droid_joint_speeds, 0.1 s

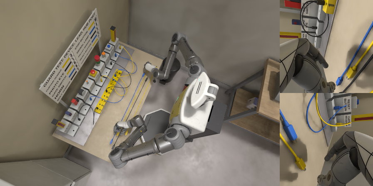R joints 47 63 -113 123 -6 -100 92, 438 -404 76, 3 -70 -71, 100 -1 4, 22, tips 14 24 134, 16 78 135, 6 47 80, -11 44 72. L joints 50 48 -113 124 3 -113 94, 438 300 77, 3 70 -71, -100 0 -4, 22, tips 14 -24 134, 17 -78 135, 6 -47 80, -11 -43 71. Torso joints 871. Base. Camera 341 439 1580, 4 -34 -94, -91 -40 10

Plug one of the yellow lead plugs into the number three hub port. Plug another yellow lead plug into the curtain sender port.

[-0.10, -0.13, 0.01, -0.21, -0.03, 0.06, 0.05, 0.80, 0.005, 0.015, 0.001, -0.001, -0.013, 0.001, 0.000, 0.000, 0.000, 0.000, 0.000, 0.000, -0.10, -0.07, -0.03, -0.21, -0.07, 0.11, 0.04, 0.79, 0.000, -0.015, 0.000, -0.004, 0.015, 0.001, 0.000, 0.000, 0.000, 0.000, 0.000, 0.000, -0.004, 0.000, 0.000, 0.00]
